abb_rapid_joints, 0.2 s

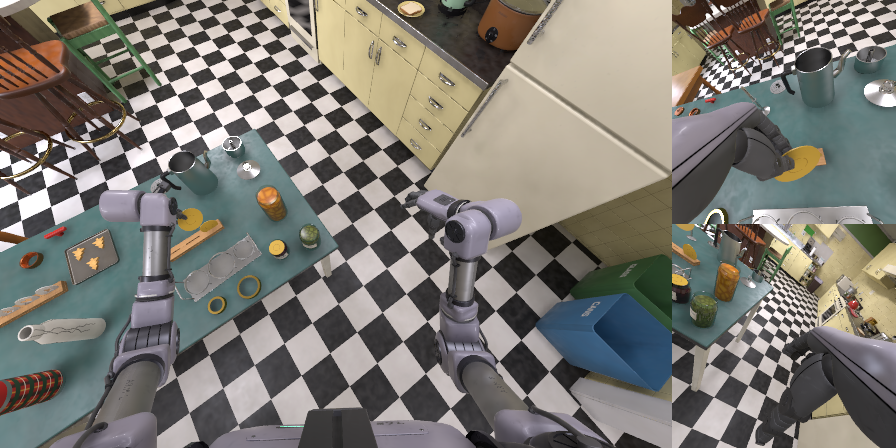R joints 9 11 127 27 -100 -15, 460 -250 286, 0 0 -100, 87 50 0, 96, tips 15 -12 123, 26 105 124, 5 106 125, -16 106 122, -40 102 103. L joints 18 30 88 15 -87 58, 526 496 213, 0 -28 -96, -54 -81 24, 0, tips 15 -40 125, 21 -54 126, 5 -54 125, -11 -51 122, -29 -50 109. Torso joints 661. Base. Camera 216 -2 888, 37 -1 -93, -3 -100 0
T_ROB_R: MoveAbsJ [8.6,10.5,127.2,27.3,-99.6,-15.0], vmax, fine, tool0;
T_ROB_R: g_MoveTo 96.0;
T_ROB_R: Set_thumb [15.1,-12.1,123.1];
T_ROB_R: Set_index [25.9,105.4,124.4];
T_ROB_R: Set_middle [5.0,106.3,125.3];
T_ROB_R: Set_ring [-16.1,106.2,121.7];
T_ROB_R: Set_little [-39.7,102.0,103.2];
T_ROB_L: MoveAbsJ [17.7,29.8,88.1,14.8,-86.5,57.5], vmax, fine, tool0;
T_ROB_L: g_MoveTo 0.0;
T_ROB_L: Set_thumb [14.8,-40.0,124.5];
T_ROB_L: Set_index [21.0,-54.3,125.9];
T_ROB_L: Set_middle [5.0,-54.3,124.8];
T_ROB_L: Set_ring [-11.1,-50.5,121.8];
T_ROB_L: Set_little [-28.7,-50.0,109.0];
Set_torso [660.5];
Set_base [0.0,0.0,0.0];

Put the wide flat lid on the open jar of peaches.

T_ROB_R: MoveAbsJ [8.5,10.6,127.3,27.4,-99.6,-14.9], vmax, fine, tool0;
T_ROB_R: Set_thumb [15.0,-12.0,123.1];
T_ROB_L: MoveAbsJ [26.9,22.1,84.8,13.9,-99.6,68.6], vmax, fine, tool0;
T_ROB_L: g_MoveTo 0.5;
T_ROB_L: Set_thumb [16.6,-51.7,120.3];
T_ROB_L: Set_index [20.0,-46.6,123.0];
T_ROB_L: Set_middle [5.0,-52.8,124.1];
T_ROB_L: Set_ring [-11.1,-48.5,121.0];
T_ROB_L: Set_little [-28.3,-49.8,108.8];
